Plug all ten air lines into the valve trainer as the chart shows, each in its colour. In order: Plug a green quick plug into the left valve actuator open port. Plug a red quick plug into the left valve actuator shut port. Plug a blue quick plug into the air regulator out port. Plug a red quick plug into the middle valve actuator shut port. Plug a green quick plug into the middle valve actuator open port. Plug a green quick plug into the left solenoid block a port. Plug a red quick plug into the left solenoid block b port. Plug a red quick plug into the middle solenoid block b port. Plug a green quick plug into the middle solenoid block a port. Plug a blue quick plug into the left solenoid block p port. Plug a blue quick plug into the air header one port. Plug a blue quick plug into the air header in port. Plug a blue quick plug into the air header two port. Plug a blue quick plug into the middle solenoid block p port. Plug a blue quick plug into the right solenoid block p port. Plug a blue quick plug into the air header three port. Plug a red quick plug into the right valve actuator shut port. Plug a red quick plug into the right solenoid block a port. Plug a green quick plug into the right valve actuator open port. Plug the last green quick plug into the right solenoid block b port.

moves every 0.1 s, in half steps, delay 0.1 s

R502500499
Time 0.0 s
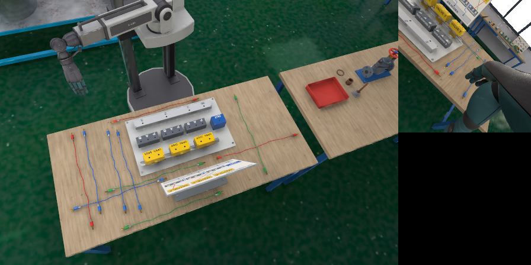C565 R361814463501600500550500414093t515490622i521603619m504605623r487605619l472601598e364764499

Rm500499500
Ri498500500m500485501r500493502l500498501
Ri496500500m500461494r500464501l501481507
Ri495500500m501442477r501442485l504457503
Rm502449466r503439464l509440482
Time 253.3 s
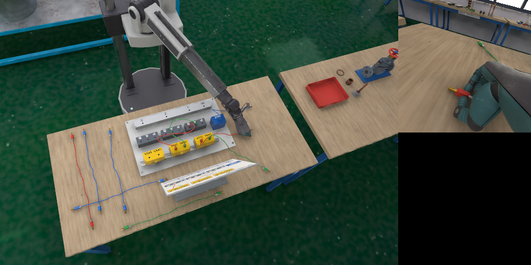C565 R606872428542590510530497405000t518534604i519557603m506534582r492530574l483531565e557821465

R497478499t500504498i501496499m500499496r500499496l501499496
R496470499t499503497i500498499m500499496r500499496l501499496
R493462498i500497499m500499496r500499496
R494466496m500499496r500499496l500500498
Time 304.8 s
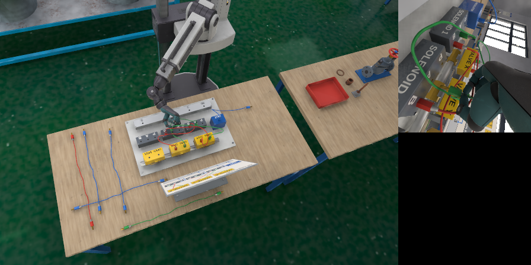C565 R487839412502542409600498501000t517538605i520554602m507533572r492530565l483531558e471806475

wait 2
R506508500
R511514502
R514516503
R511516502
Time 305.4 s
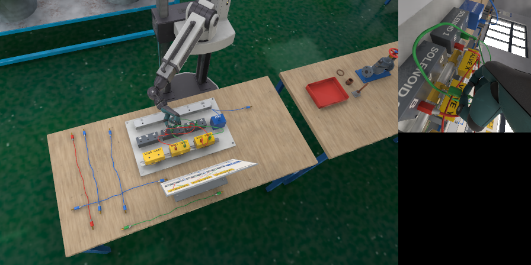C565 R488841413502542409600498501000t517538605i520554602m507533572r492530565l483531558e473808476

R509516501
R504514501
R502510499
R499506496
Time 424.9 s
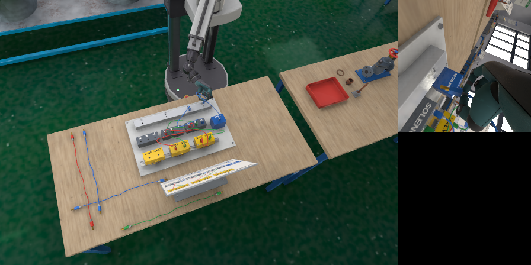C565 R535843463499538408600506502000t517538604i519555603m507533570r492529564l483531557e514809529

Rr500501499l500500502
Ri501495497m500500502
R503502497r500501500
hold
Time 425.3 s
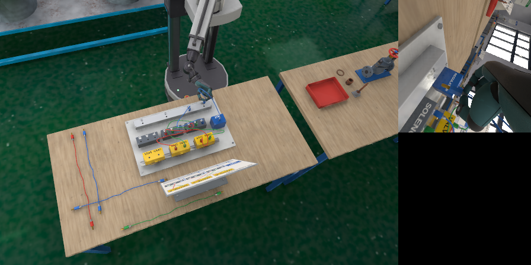C565 R535843463499538408600506502000t518538604i520556603m507533571r492529565l482531557e515809529

hold
hold
hold
hold
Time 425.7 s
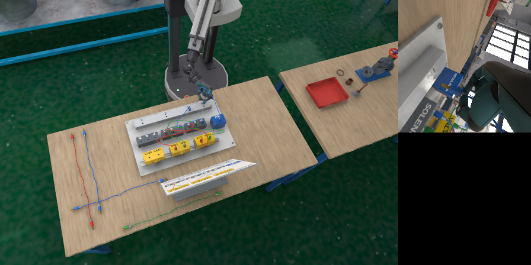C565 R535843463499538408600506502000t518538604i520556603m507533572r492530565l482531558e515809529

hold
R499506498501500496500
R499514498502500493500
R501518497502500493500
R501516497502500493500
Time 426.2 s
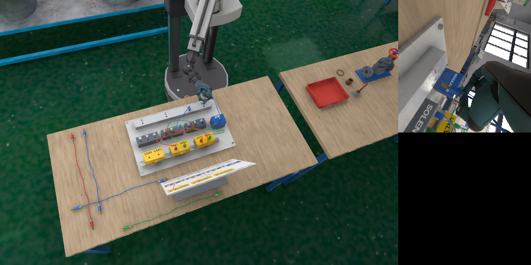C565 R535845463500539408600503501000t518538604i520556603m507533572r492530565l482531558e514812528

R502514499
R500512500
R499510498
R501510497
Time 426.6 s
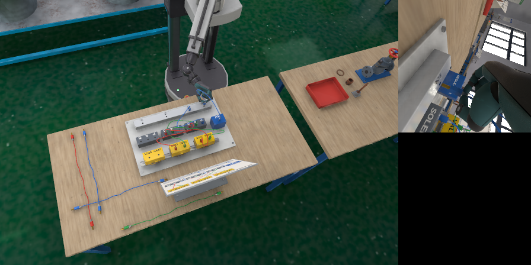C565 R535848463501539408600500501000t518538604i520556603m507533572r492530565l482531558e514814528

R501510497
R502510499
R499510498
R499508498
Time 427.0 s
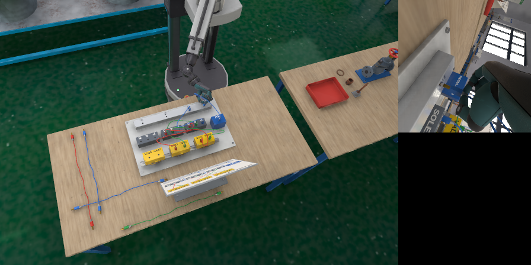C565 R535850463501539408600500501000t517538604i520556603m507533572r492530565l482531558e514816528

Rt501505497i501494497l501500501
Rt501506496i501493496m500500499r500500498l501500500
R501504497t501507496
Rt502508496i502492495
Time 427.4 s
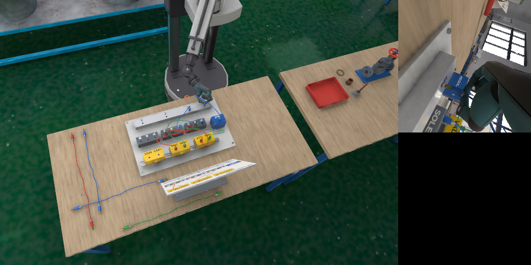C565 R535850463501539408600500502000t517538604i519556603m507533571r492530565l483531558e514816528

Rt502509495i502491494m500500499l501500500
R499508498
R499514498l501500500
R499516498
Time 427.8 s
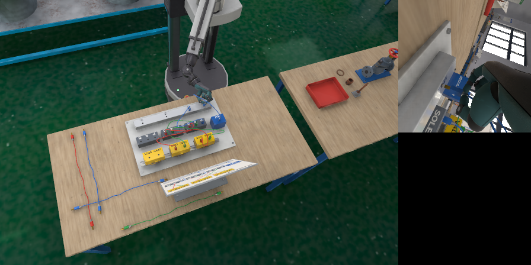C565 R535851463501539408600500502000t517538604i521556603m507533570r492529564l483531557e514817528

R499516498
R499516498
R499518496
R499516496
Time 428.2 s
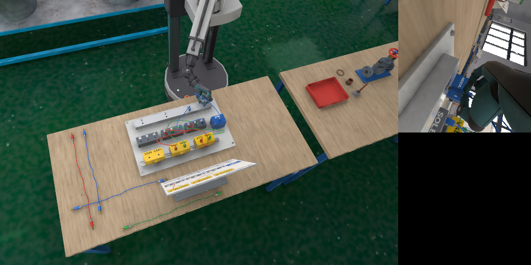C565 R535853463501539408600500501000t516538604i520556603m507533570r492529564l483531557e514819528

hold
R499504496
R499498496
R499496496
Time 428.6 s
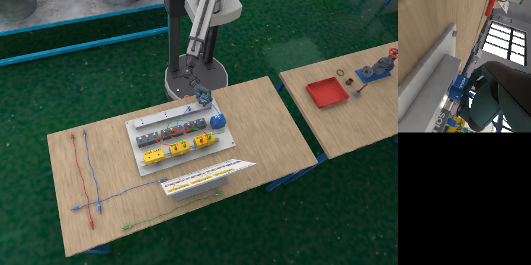C565 R535853463501540408600500502000t517538604i521556603m507533570r492529564l483531557e514818528

R499494498
hold
R501496497
hold
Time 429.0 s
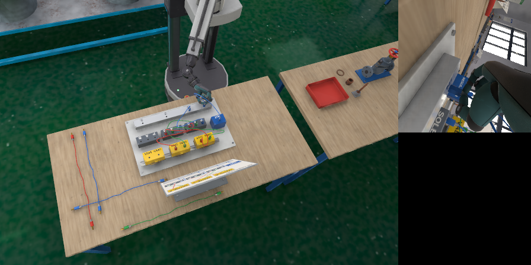C565 R535853463501539408600500501000t518538604i521555603m507533570r492529564l483531557e514818528

hold
hold
hold
Rr499500499
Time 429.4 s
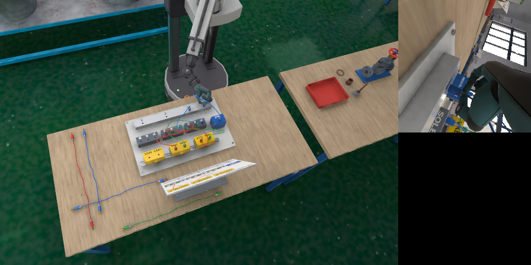C565 R535852463501539408600500501000t519538604i521555603m507533570r492529564l483531557e514818528

Rt500506496i500494496m500500503r499500502l500500502
Rt499500498i499502499m500501510r499501505l500500504
Rt499494500i499508502m500503511r499501507l500501511
Rt498493500i498510502m500503509l500500507
Rt499493501i498508502m499503508r500501503
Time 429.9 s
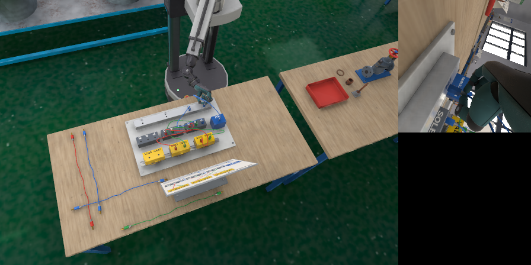C565 R535852463501539408600500502000t518534604i519560604m507534580r491530571l482531564e514818528

Rt500498500i499503501r500501503l500501502
Rm500501502r500501503l500501502
R500502500m500500501l500501502
R500498506r500500502l500501502
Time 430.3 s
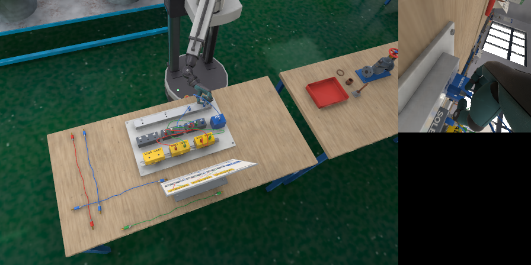C565 R535852463501539408600500502005t518531604i518565605m506536586r491531575l482532566e514818528

R499494515l500501502
R500488523r500500502
R501482532l501500503
R500474536
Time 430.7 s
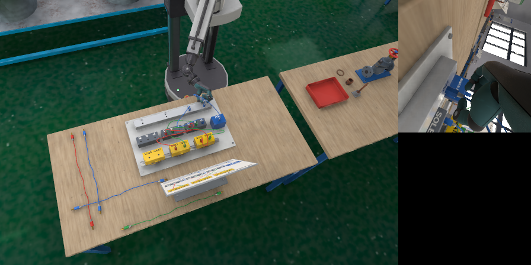C565 R535850467501539408600500502005t518531604i518565605m506536587r491531577l482533568e514815533

R498468537l500500501
R499476522l500500501
R500490506
hold
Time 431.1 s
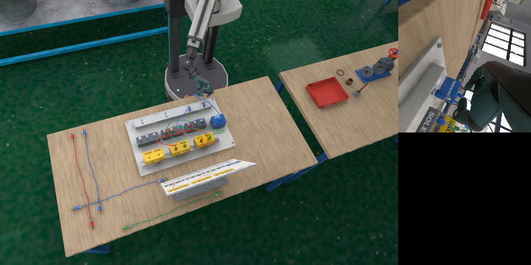C565 R535845473501539408600500501005t518531604i518565605m506536587r491532578l482532570e514811538

hold
R503494501497504492500t500501500i500499499
R504486505495508485500t500504499i500496498m500499499r500499498l501500499
R508482504492510477500t500501499i500499499m500500501r500500499l500500501
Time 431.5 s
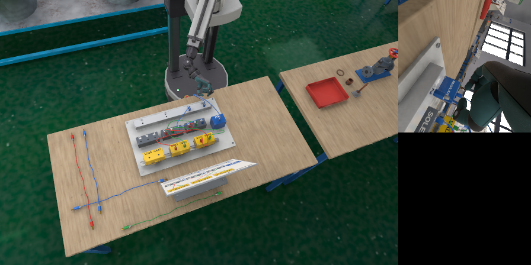C565 R535844473501538408600497500004t518531604i518564605m506536586r491532578l482532570e514811540

R510482498492512471500t500503499i500496499m500499498r500499498l501500499
R511480494490514465500t500499501i500501501m500501501r499500500l500500501
R512478493487518464500r499500500
R516478492486520462500r500500501
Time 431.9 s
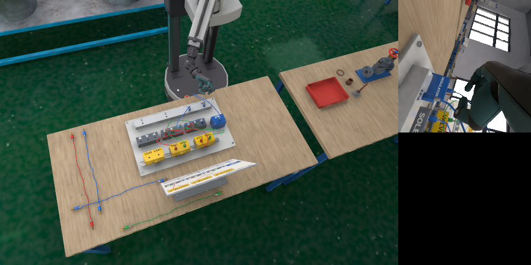C565 R537839473500532405596475491001t518533604i518562604m506536586r491531578l482532570e517815543

R518478491488520460500
R518480491488518460500r500500499
R518480491488518462500r500500499
R518482491490516465500
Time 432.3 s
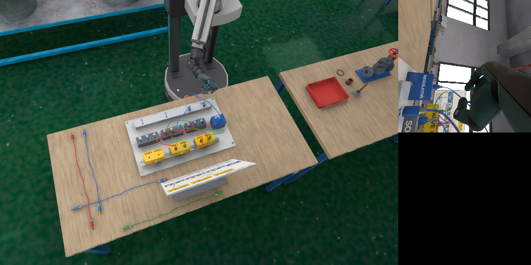C565 R540834471494524403584448482003t518532604i518563605m506537587r491531579l482532570e524820544

R516484492492514471500
R509492495494510483500
hold
hold
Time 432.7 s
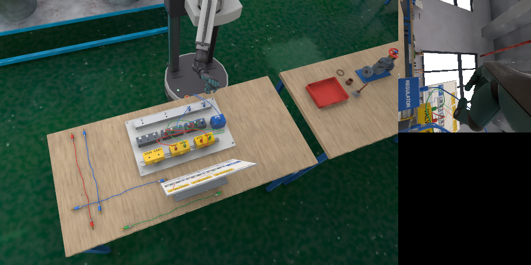C565 R543831470489521403572434478003t518532604i518563605m506537587r491531578l482532570e529823545

hold
B500499500
B501496500
B502491500
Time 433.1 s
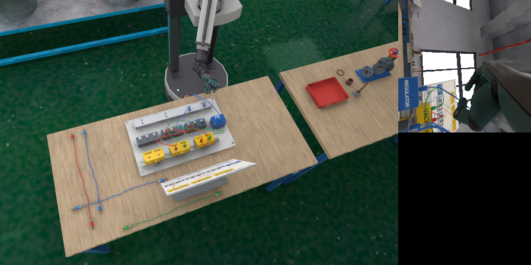C565 R542831470489520403572434478003t518532604i518563605m506537587r491531578l482532570e529823544

B502485500
B503479500
B504474500
B505470500
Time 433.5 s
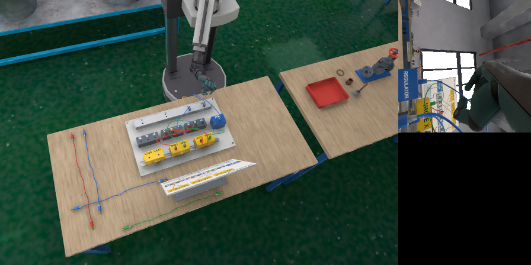C565 R535831466489520403572434478003t518532604i518563605m506537587r491531578l482532570e521823540

B506465500
B507460500
B507455500
B508451500
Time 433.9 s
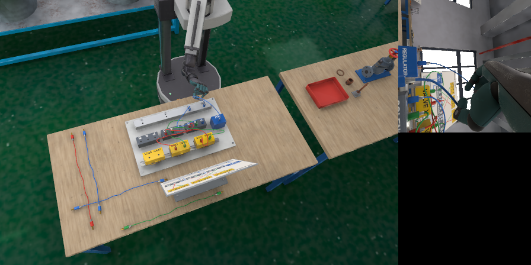C565 R521831458489520403572434478003t518532604i518563605m506537587r491531578l482532570e507823532

B509447501
B509443501
B510439500
B510436500
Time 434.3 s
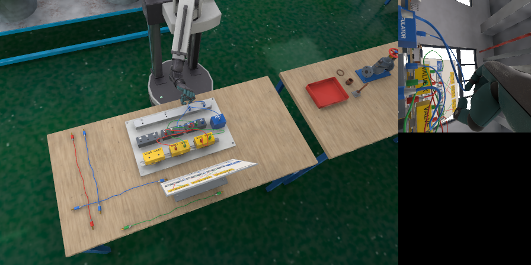C565 R500831446489520403572434478003t518532604i518563605m506537587r491531578l482532570e486823520

B511434500
B511431500
B512429500
B512427500
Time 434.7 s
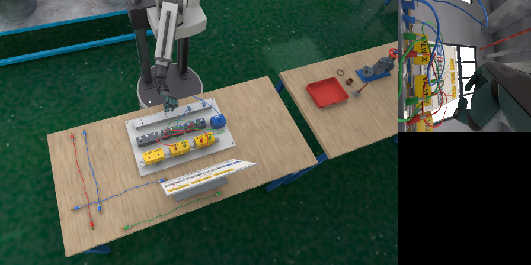C565 R475831431489520403572434478003t518532604i518563605m506537587r491531578l482532570e461823505

B512425501
B512424501
B512424500
B513424500
